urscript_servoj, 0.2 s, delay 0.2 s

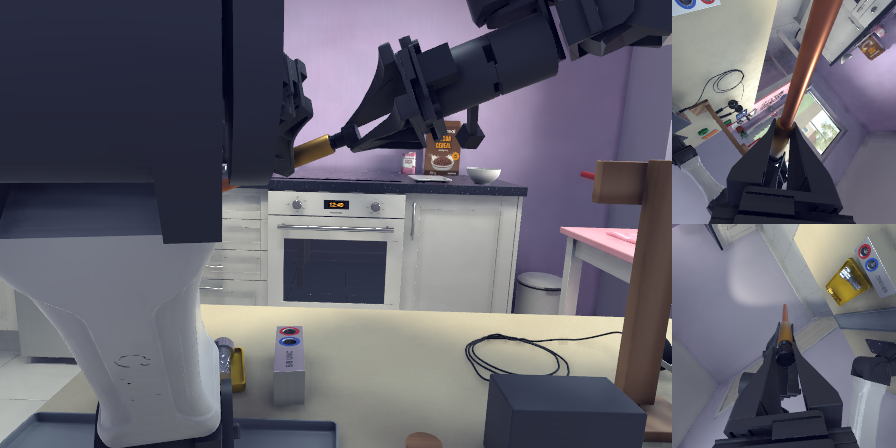R joints 62 9 88 15 76 -79, 312 177 290, 20 91 -37, -36 -28 -89, 23. L joints -16 -40 122 50 37 -90, 321 260 260, 65 -64 -41, 64 18 75, 21. Camera -198 197 288, 98 0 -19, 1 -100 3
servoj([1.0863, 0.1597, 1.5388, 0.2667, 1.3275, -1.3733]) # right
rq_move(177) # right
servoj([-0.2708, -0.7031, 2.1267, 0.8797, 0.6538, -1.5744]) # left
rq_move(183) # left

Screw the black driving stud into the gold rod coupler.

servoj([1.0639, 0.2093, 1.3905, 0.3761, 1.3255, -0.6627]) # right
rq_move(211) # right
servoj([-0.2691, -0.7031, 2.1267, 0.8830, 0.6367, -1.5732]) # left
rq_move(217) # left
